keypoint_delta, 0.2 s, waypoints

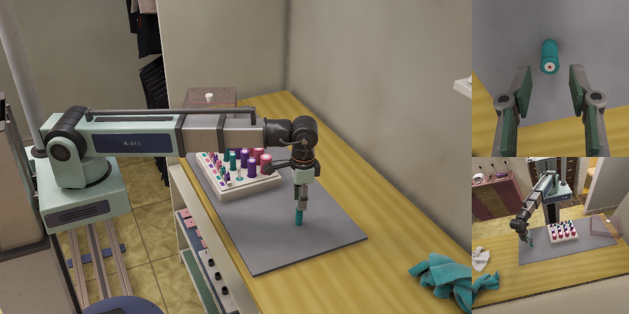R 155 893 1065, -1 100 1, -12 -1 99, 37. Base. Camera 1854, -2 57 82, 100 3 0

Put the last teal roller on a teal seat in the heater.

R499506500500500500500500500 B500500500
